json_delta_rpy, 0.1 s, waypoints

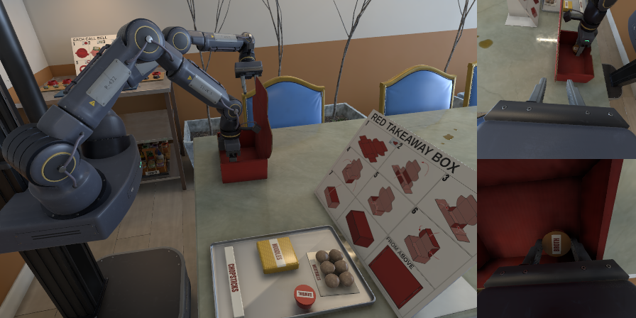R 492 60 29, 0 1 -100, -2 -100 -1, 55. L 610 322 212, -3 -72 -69, -100 2 1, 40. Base. Camera 421 -770 571, 9 85 -52, 99 -14 -5

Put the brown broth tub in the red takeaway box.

{"right": {"position": {"x": 0.4, "y": 0.0, "z": 1.2}, "rotation": {"roll": -0.2, "pitch": 0.2, "yaw": 0.5}, "grip": 0.60}, "left": {"position": {"x": -0.2, "y": 0.9, "z": -0.5}, "rotation": {"roll": -0.2, "pitch": -0.1, "yaw": 0.2}}}
